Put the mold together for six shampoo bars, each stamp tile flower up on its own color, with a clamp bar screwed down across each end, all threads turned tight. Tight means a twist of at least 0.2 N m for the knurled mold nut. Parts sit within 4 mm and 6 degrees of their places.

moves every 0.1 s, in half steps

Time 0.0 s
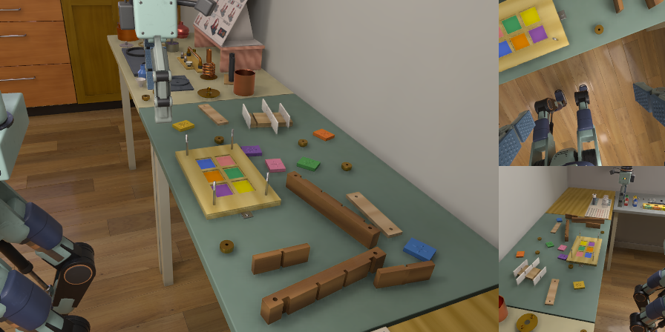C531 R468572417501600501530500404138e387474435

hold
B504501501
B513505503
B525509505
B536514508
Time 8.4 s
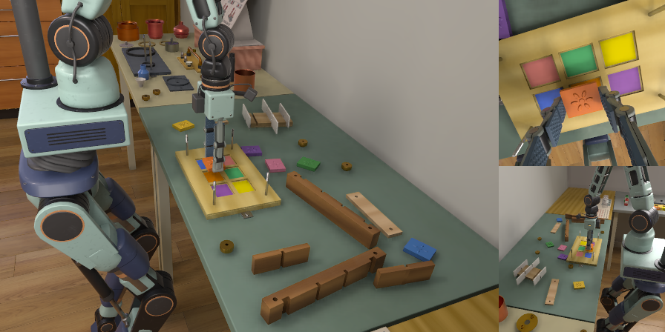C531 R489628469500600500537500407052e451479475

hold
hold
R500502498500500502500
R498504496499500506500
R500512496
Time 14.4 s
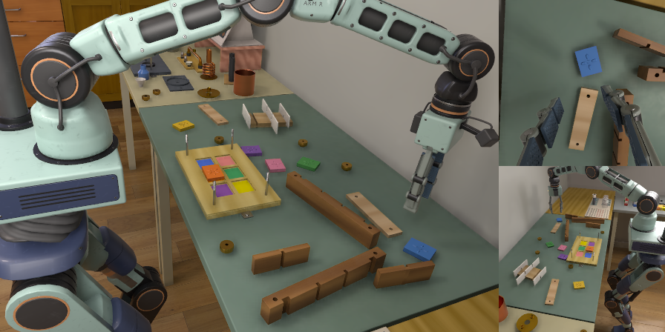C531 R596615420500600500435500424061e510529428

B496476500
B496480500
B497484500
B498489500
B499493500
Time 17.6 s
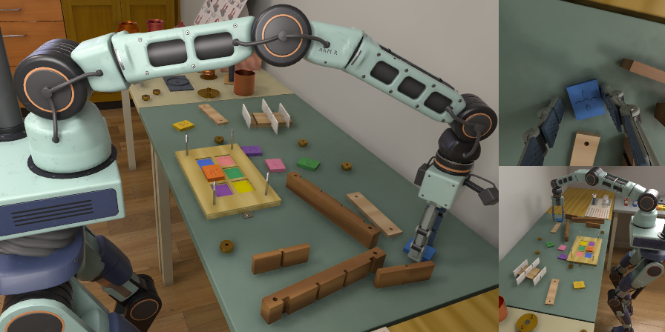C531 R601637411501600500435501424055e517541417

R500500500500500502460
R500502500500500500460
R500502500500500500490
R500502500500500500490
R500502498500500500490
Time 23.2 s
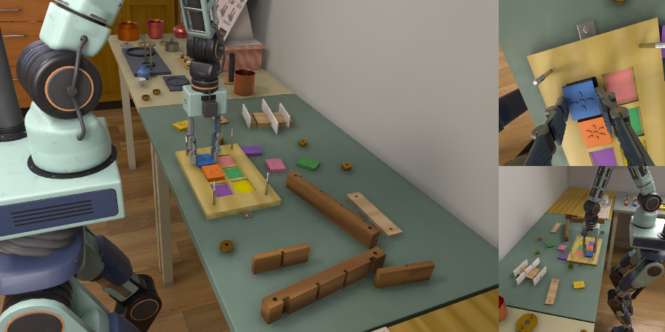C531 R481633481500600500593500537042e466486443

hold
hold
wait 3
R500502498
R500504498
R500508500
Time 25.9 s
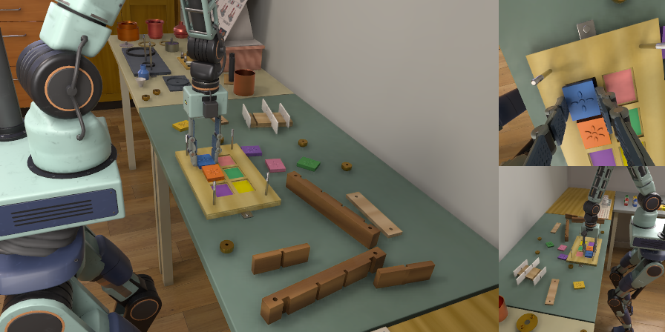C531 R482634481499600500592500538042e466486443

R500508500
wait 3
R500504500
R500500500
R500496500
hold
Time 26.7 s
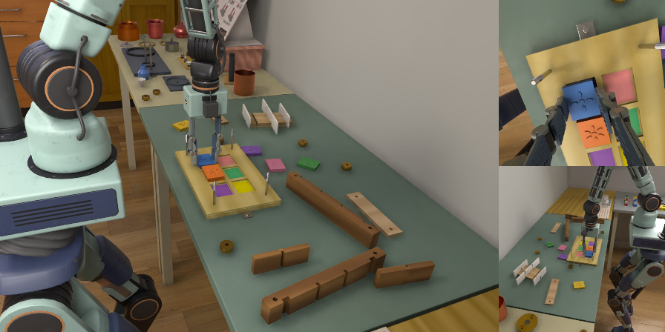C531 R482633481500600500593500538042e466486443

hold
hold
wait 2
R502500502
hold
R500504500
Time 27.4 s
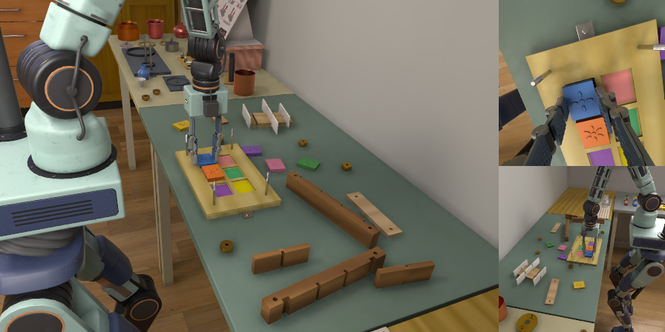C531 R482633482500600500593500538042e466486443

R498508500
R500508500
R500508500
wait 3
R500504500
R500498500
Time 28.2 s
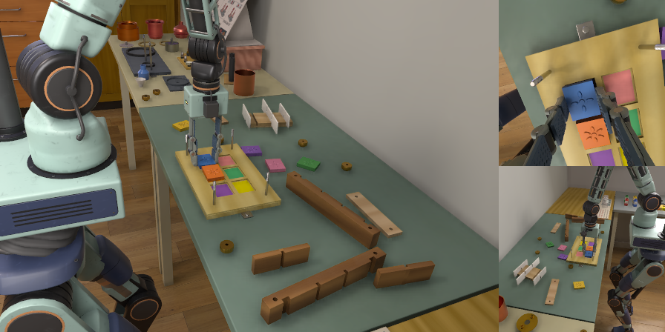C531 R482634482499600500593501538042e467487443

hold
R500496500
hold
R500498500
hold
hold
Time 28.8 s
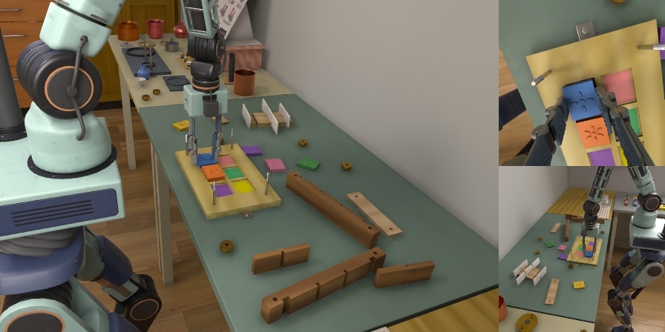C531 R482633482500600500593500538042e466486443

R498500500
R496500498
hold
R498502500
R498504500
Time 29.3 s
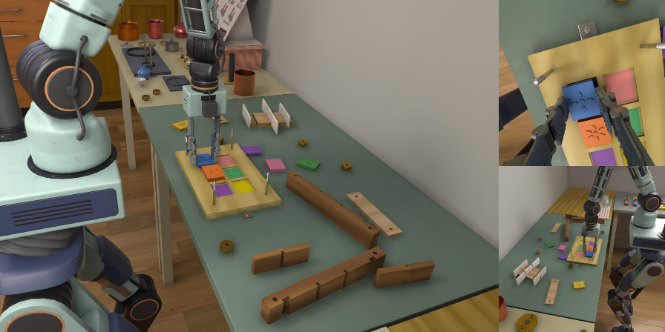C531 R481634481500600500593500538042e466486443

R500508500
R500508500
hold
R500508500
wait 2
R500504500
R500498500
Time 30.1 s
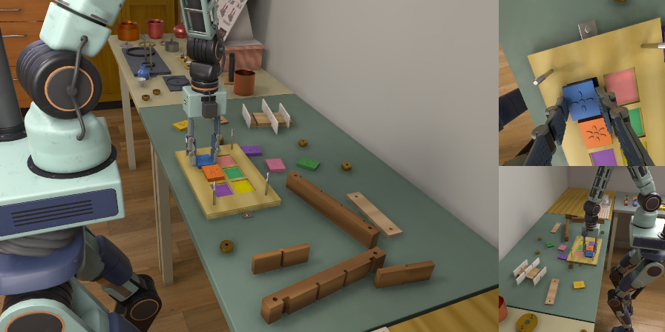C531 R481634481499600500593501538042e466486443

hold
R500496500
hold
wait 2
R502500500
hold
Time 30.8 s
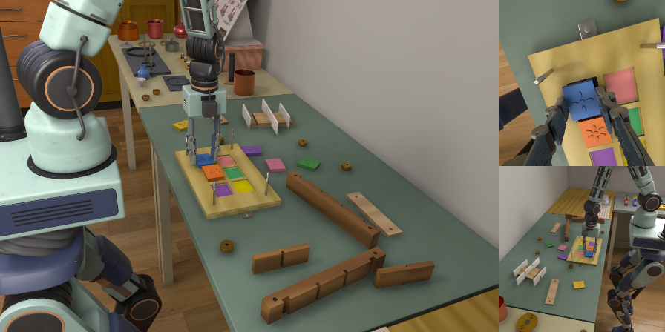C531 R481633481500600500593500538042e466486443

R502500500
R502502500
R502504500
R500506500
R500506500
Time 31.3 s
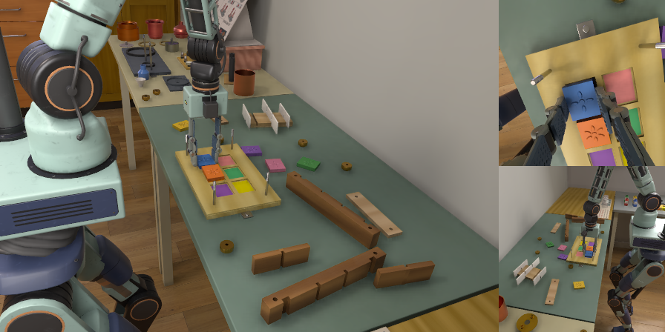C531 R482634481500600500593500538042e466486443

R500508498
hold
R498508498500502500500
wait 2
R498504500
R498498500
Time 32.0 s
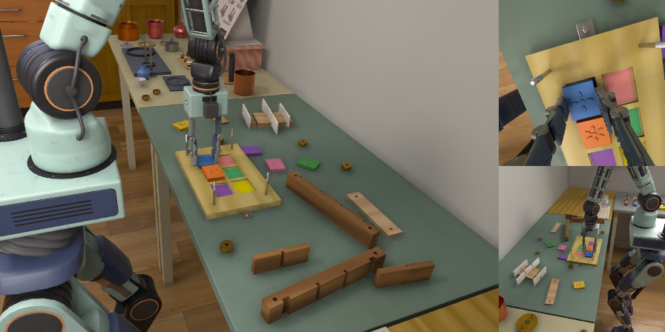C531 R482634481499600500593501537042e467487443

hold
R500496498
hold
hold
hold
R500500502
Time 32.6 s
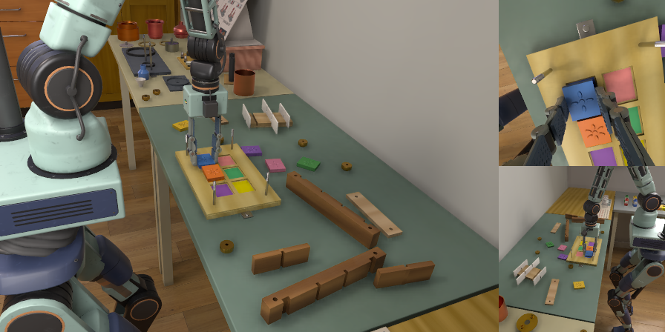C531 R482633481499600500593501537042e466486442

R500500504
hold
R498502502
R498504502
R500506500
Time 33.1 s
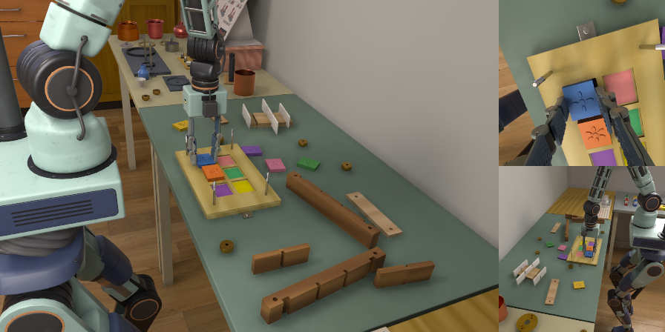C531 R481634482499600500593501537042e466486443

R500508500
R500508500
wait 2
R500504500
R500498500
hold
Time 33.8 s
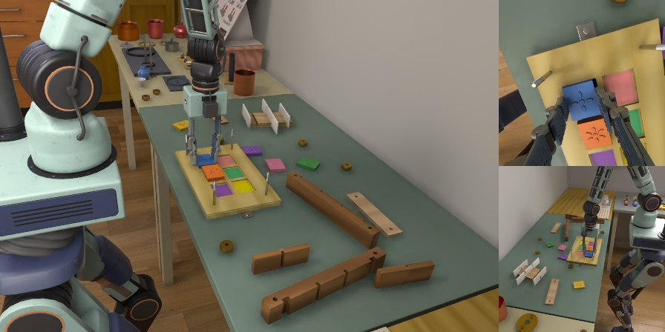C531 R482634482499600500593501537042e466487443

R500496500
hold
hold
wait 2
R502500500
R506498501500498498500
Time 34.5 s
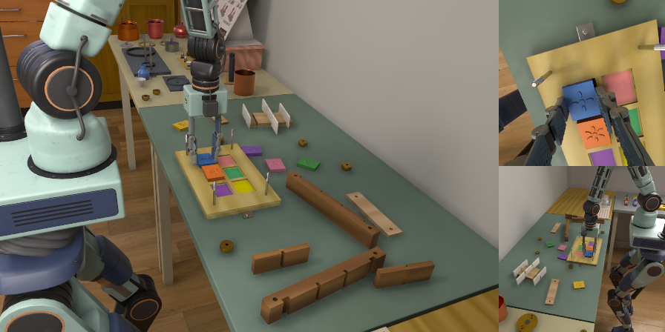C531 R482633482499600500593500537042e466486443

R508498501500498496500
R504500500
hold
R500504500
R500506500
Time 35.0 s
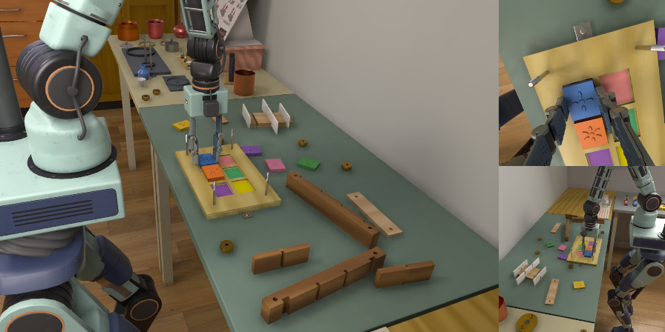C531 R483634482501600500592499538042e466486443

R500506500
R500504500
hold
hold
R500504500498500500510
R500504500500500498509
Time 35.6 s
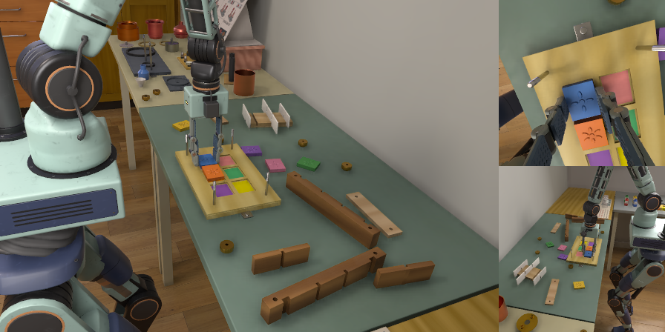C531 R483634482501600500592499538044e466487444

R500504498500500498500
hold
hold
hold
R500488498
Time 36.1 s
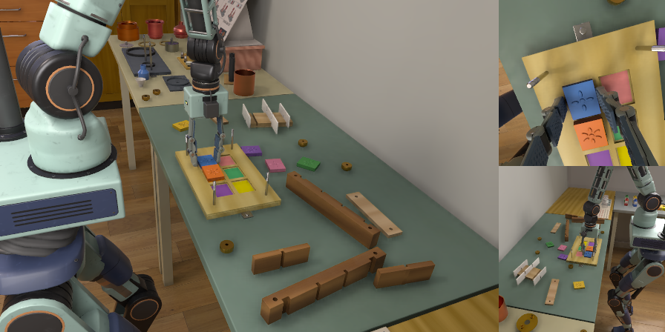C531 R483634482501600500592499538051e466487444

R500474496500500500500
R506466483502500502500
R514468463506500503506
R525484445509500505500
R526500437511502507500
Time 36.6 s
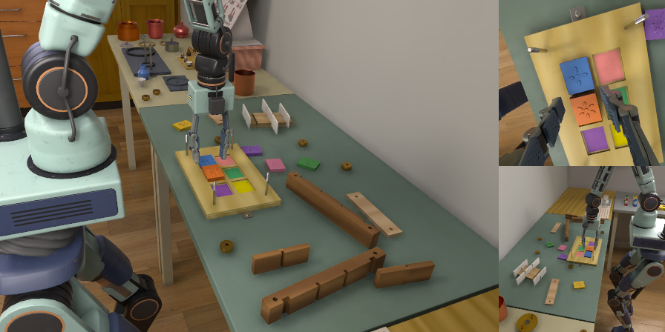C531 R486627473499600505593499538057e464482432

R520508454
R511510477504500502500
R501508494
hold
hold
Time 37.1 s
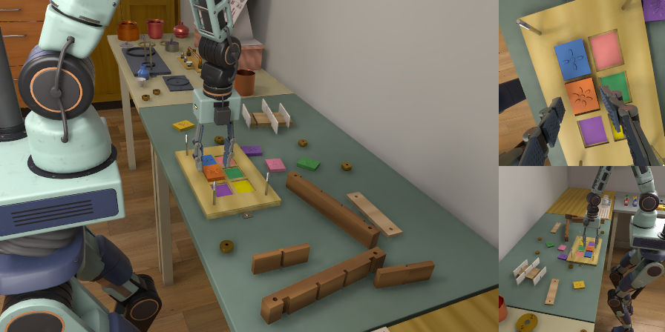C531 R488629468497600508593500538057e468482427

hold
R502504500
R502510500
R500518500
R500520502
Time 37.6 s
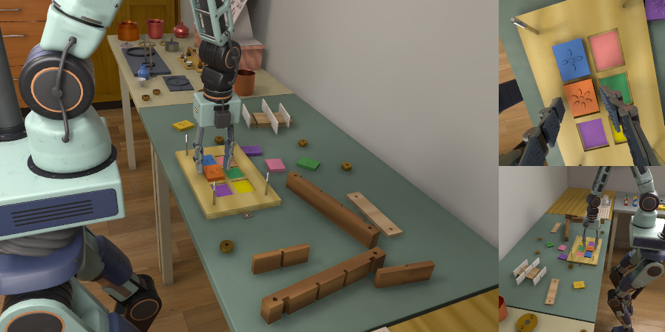C531 R489632468497600508593500537057e470483428

R500516500
hold
hold
R500500500500500500460
R500500500500500500460
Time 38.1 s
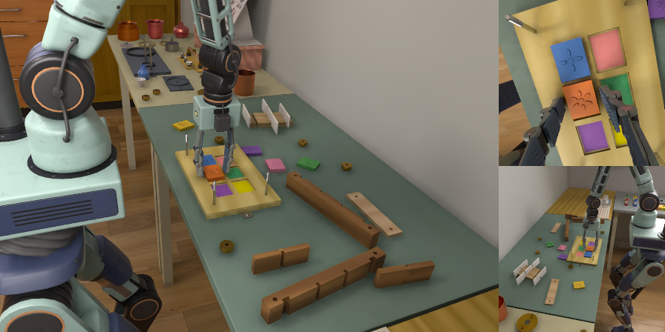C531 R489633468497600508593500537052e471485429

R500500500500500500460
R500500500500500500460
R500500500500500500490
R500500500500500500490
R500500500500500500490
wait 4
R500498500496500498500
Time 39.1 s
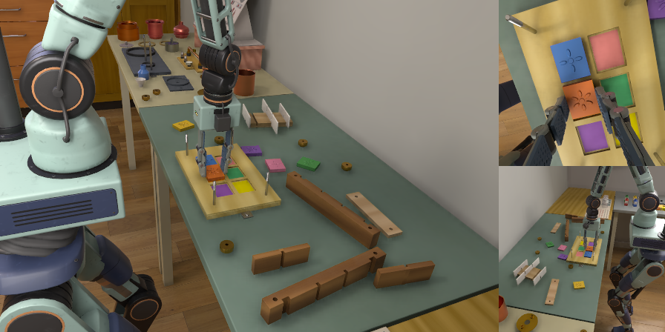C531 R489633468497600508593500537042e471485429

R500498498494500497500
R500496496490500497500
R503494494487500494500
R502496496
R502498498496500498500
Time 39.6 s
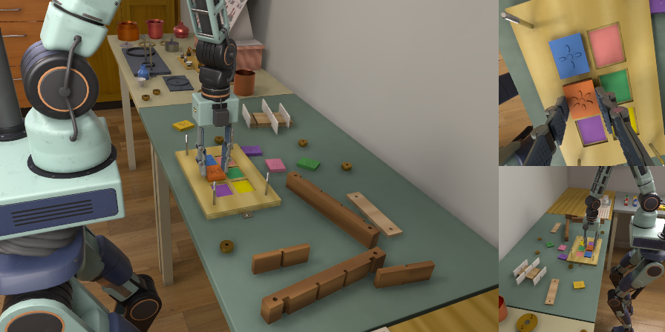C531 R489632467500600500593500537042e467484434

R502502498498500500500
R500506500
R500508500
R500506500
R500504500
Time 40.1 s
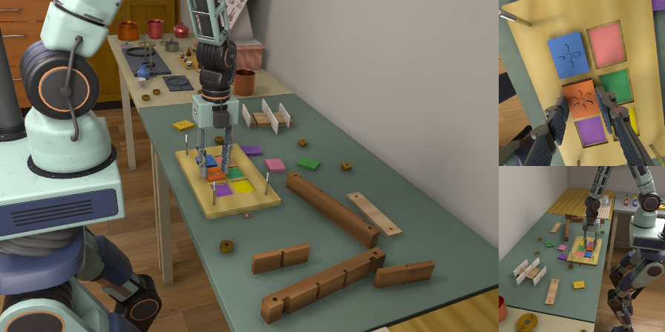C531 R489634467500600499593500538042e468485436

hold
hold
R500502500500500500510
R500502500500500500509
hold
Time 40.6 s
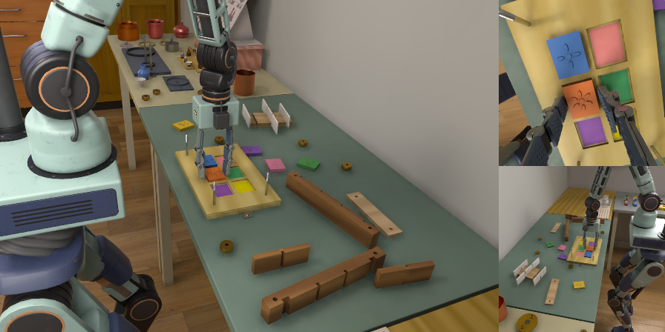C531 R489634467500600499593500538051e468485436

hold
hold
hold
R500486500
R502468502500502500500
R507440509500512500500
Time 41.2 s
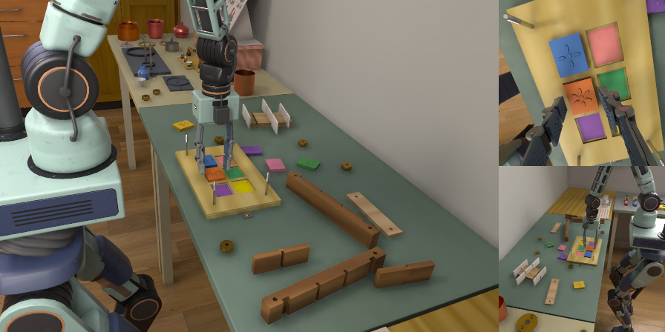C531 R489629467500600499593500536051e466483434

R516418522500530500510
R527420543500558500500
R539442563500582500500
R547470578500600500500
R549492580500606500500
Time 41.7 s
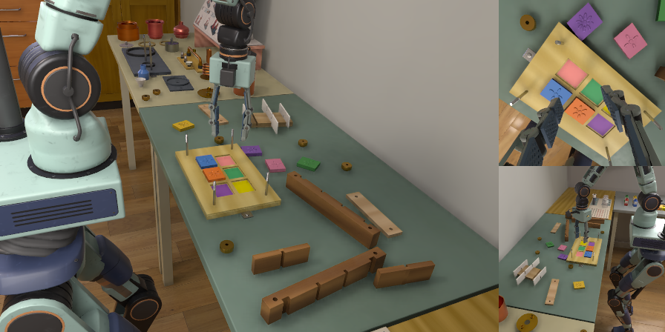C531 R499613482500600499595500468061e459480433

R549502580500604500500
R549504580500604498500
R547516576500602498500
R542532569500594496500
R532552550500568496500
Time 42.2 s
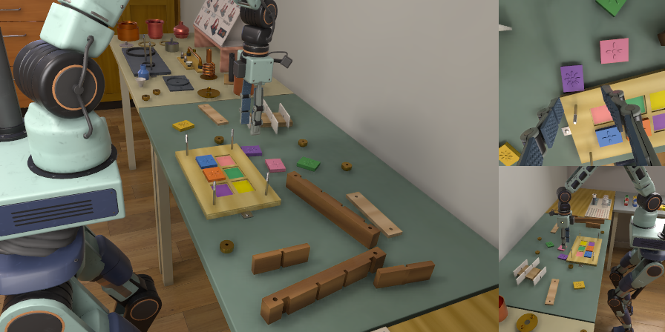C531 R511618503499600499532499405061e466491451

R519566530502542498500
R509556513502520498500
R504536504
R500516500502500498500
hold
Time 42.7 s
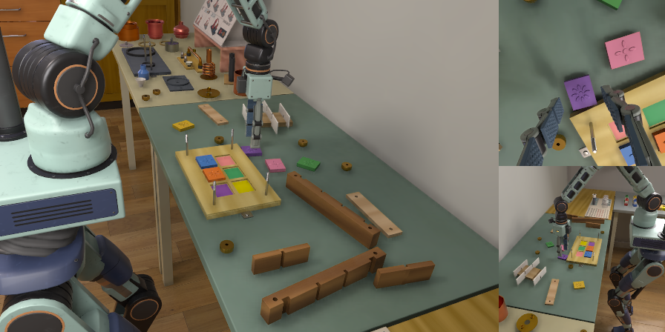C531 R513629506500600500519500402061e470498459

hold
hold
R500506502
R500514502500498500500
R500528502
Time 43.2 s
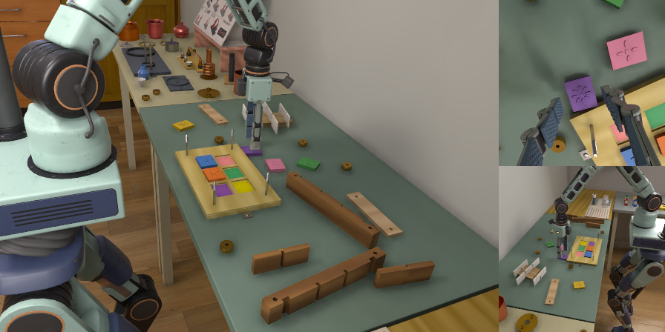C531 R513631506500600500520500402061e471499460

R500536502500498500500
R500530502
R500518500
R500508500
hold
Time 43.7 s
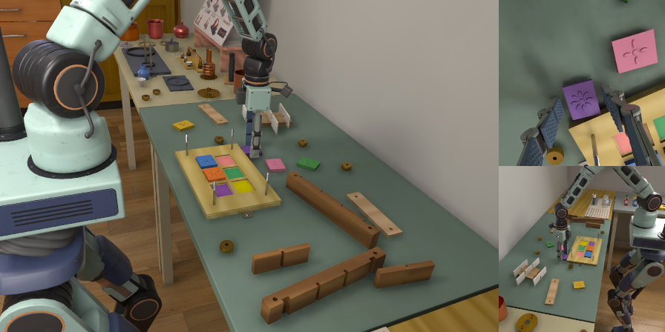C531 R513637506500600500521500402061e473502462

R500500500
R500500500500500500460
R500500500500500500460
R500500500500500500460
R500500500500500500460
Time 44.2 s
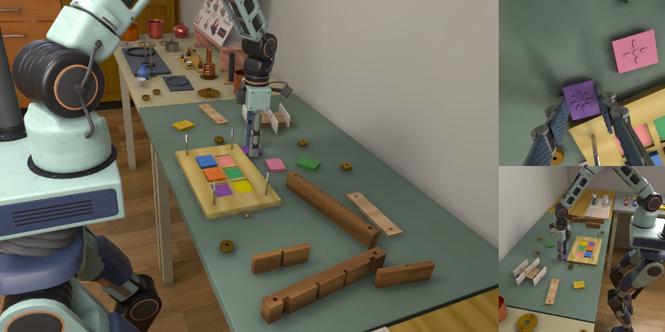C531 R513637506500600500521500402042e473502462

R500500500500500500490
R500500500500500500490
R500500500500500500490
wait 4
R500486500
R500468500
R500438498
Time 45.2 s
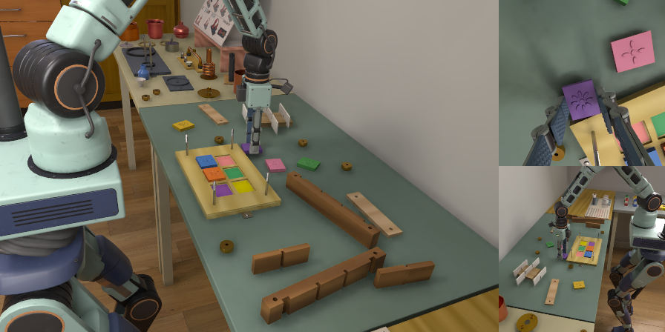C531 R513634506500600500521500402042e472500461

R499414494500504500500
R491408477500518500500
R484418452500536500500
R473448418498560502500
R465478391498580502500
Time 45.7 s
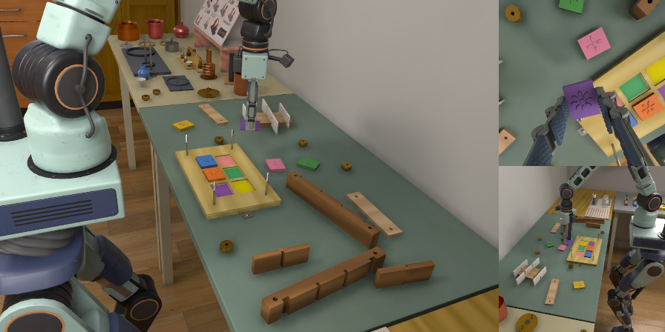C531 R509613496500600500494500400042e461486449

R460504378500590500500
R458520374500592500500
R458546374498594502500
R460562380498588502500
R467562403498572500500
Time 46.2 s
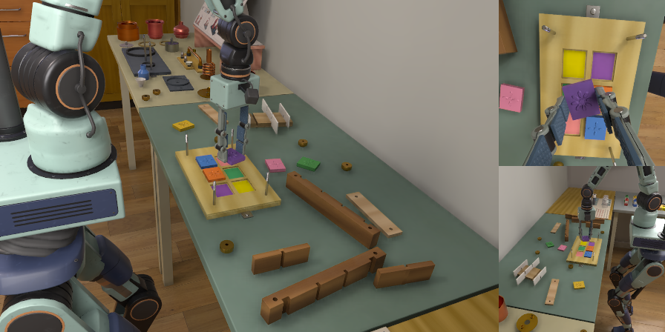C531 R498621462500600501421500439042e454480438

R474550426498554500500
R487528460498530500500
R498510486498510500500
R500502498
hold
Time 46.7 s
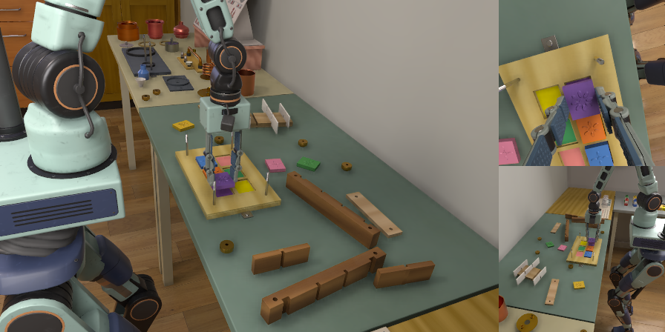C531 R495628452500600500407500462042e456481439

hold
hold
R500502502
R500506502
R500512500
R500516500
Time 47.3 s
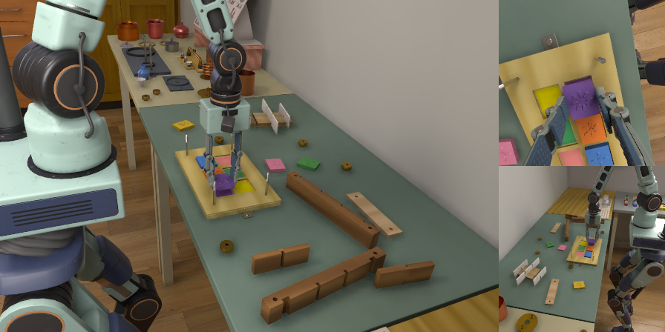C531 R495629452500600500407500462042e458482440

R500520500
R500520500
R500514500
R500508500
hold
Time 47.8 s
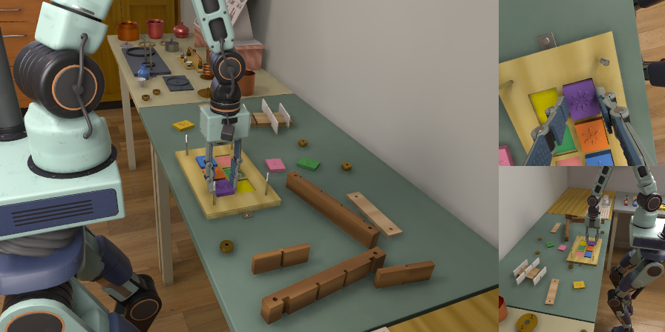C531 R495634452500600500408500462042e461484442

hold
R500502500500500502510
R500502500500500500509
R500502500500500500500
hold
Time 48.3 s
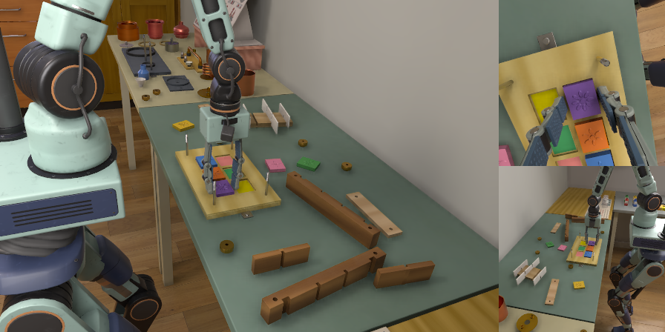C531 R495634452500600500408501462051e462484442

hold
hold
R500488500
R498470504
R494440515500498500500
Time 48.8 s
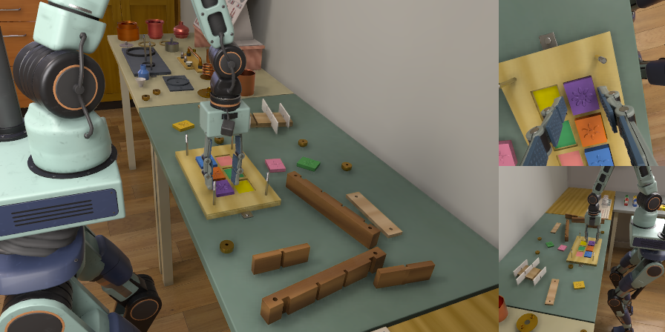C531 R495629453500600500408500462051e459482440

R488416535500496500520
R474422567500490500500
R462440596498486500500
R456468616498484500500
R453490621500484500500
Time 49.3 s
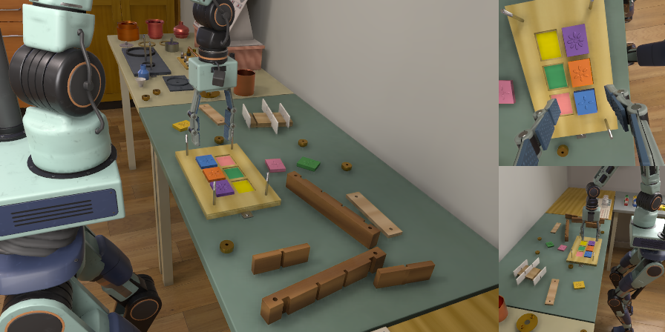C531 R487614473501600500412500453071e443477436

R451500621502482502500
R451502623502482502500
R451502623502484500500
R451504623502484500500
R451512623502482500500
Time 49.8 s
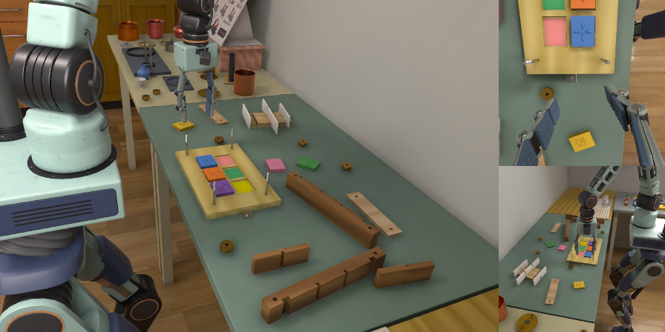C531 R472614510500600499421500438071e441483453

R451528623502482500500
R452550619502482500500
R457564610502484500500
R468560585502488500500
R479542556504492500500
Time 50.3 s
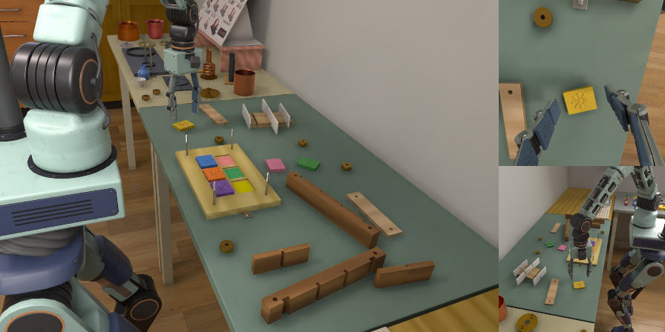C531 R460627538500600499431499428071e438499475

R491522527
hold
R502500500
hold
hold
hold
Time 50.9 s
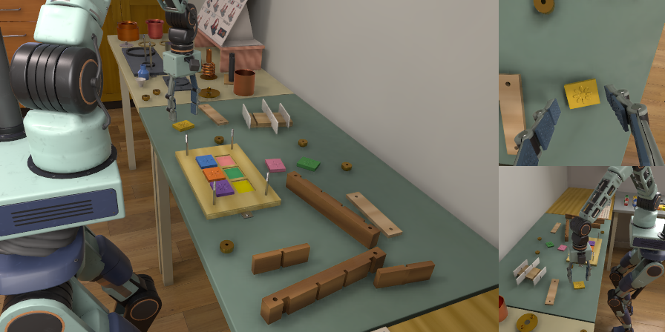C531 R460629540500600500432500427071e438501477

hold
R498506500500504500500
R498514502500508500500
R498528502500508500500
R498536502500506500500
R500530502
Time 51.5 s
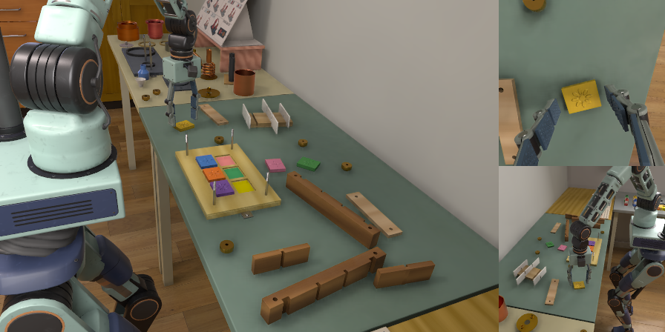C531 R459634540500600500428500431071e438504480

R500518500
R500508500
hold
hold
R500500500500500500460
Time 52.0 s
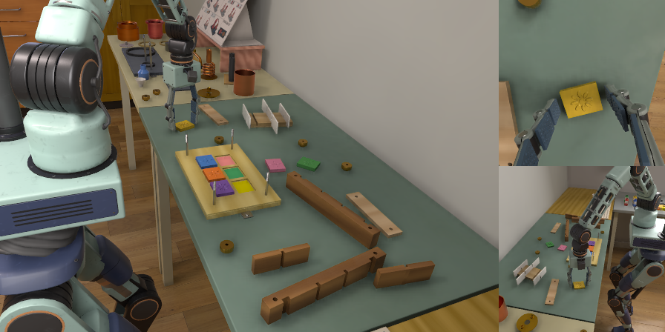C531 R459637540500600500428500431071e438506481

R500500500500500500460
R500500500500500500460
R500500500500500500460
R500500500500500500490
R500500500500500500490
R500500500500500500490
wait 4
